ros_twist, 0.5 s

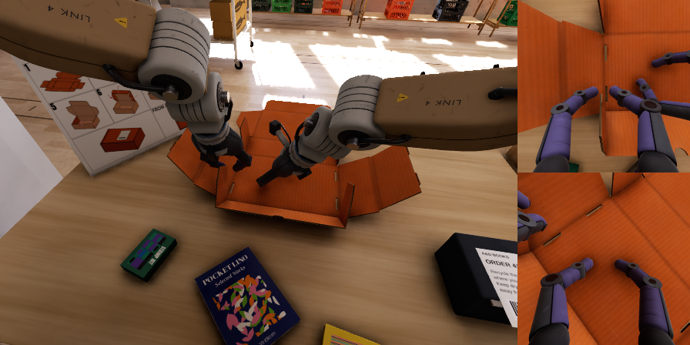R 538 46 19, 37 40 -84, 73 -68 1, 33, tips 0 -25 146, 0 24 147. L 511 142 65, 41 -2 -91, -3 -100 0, 16, tips 0 16 145, 0 -16 146. Base. Head 9 44. Camera 111 13 446, 71 11 -69, 15 -99 0

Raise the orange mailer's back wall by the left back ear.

right_twist: {linear: {x: 0.000, y: 0.001, z: 0.000}, angular: {x: 0.00, y: 0.00, z: 0.00}}
right_gripper: {position: 0.016}
right_thumb: {thumb_x: 0.000, thumb_y: 0.016, thumb_z: -0.004}
right_index: {index_x: 0.000, index_y: -0.018, index_z: -0.008}
left_twist: {linear: {x: 0.136, y: 0.002, z: -0.004}, angular: {x: -0.01, y: -0.41, z: -0.04}}
left_gripper: {position: 0.017}
left_thumb: {thumb_x: 0.000, thumb_y: 0.000, thumb_z: 0.002}
left_index: {index_x: 0.000, index_y: 0.000, index_z: 0.000}
cmd_vel: {linear: {x: 0.000, y: 0.000}, angular: {z: 0.000}}
head: {pan: 0.00, tilt: 0.00}
